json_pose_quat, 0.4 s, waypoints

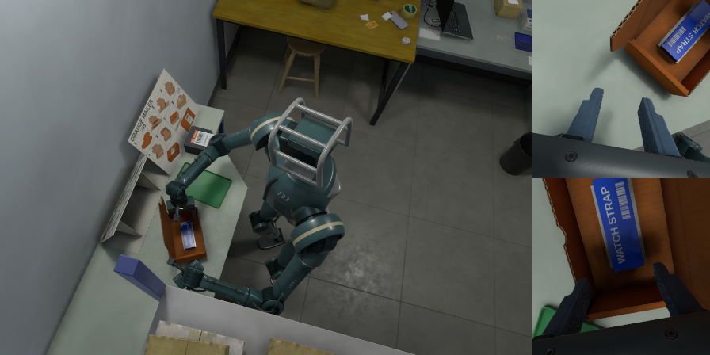R 469 -137 90, 1 21 -98, 99 -11 -1, 69. L 525 111 151, 16 -36 -92, -91 -40 -1, 40. Base. Camera 408 484 1671, -20 -39 -90, -94 34 5
{"right": {"position": [0.469, -0.137, 0.090], "rotation": [0.074, -0.740, -0.665, -0.073], "gripper": 0.069}, "left": {"position": [0.525, 0.111, 0.151], "rotation": [0.106, 0.821, -0.535, 0.170], "gripper": 0.040}, "base": [0.000, 0.000, 0.000]}

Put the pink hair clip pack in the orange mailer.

{"right": {"position": [0.441, -0.267, 0.081], "rotation": [0.054, -0.870, -0.483, -0.086]}, "left": {"position": [0.525, 0.111, 0.152]}}
